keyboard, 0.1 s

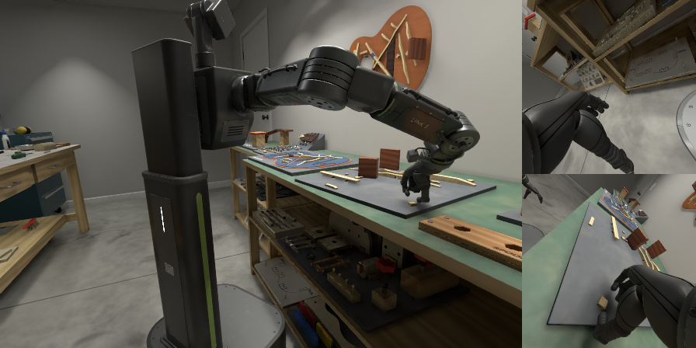R 380 227 640, 0 100 0, -1 0 100, 25, tips 13 13 91, 13 65 91, 6 37 63, -8 34 56, -18 33 51. L -349 599 1147, 0 100 8, -45 7 -89, 81, tips 13 10 103, 18 -89 104, 3 -90 105, -11 -90 102, -24 -88 86. Base. Camera 1035, -1 22 98, 100 5 0

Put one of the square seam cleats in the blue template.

R> f3 x8 thumb 0 -3 0 index 1 2 0
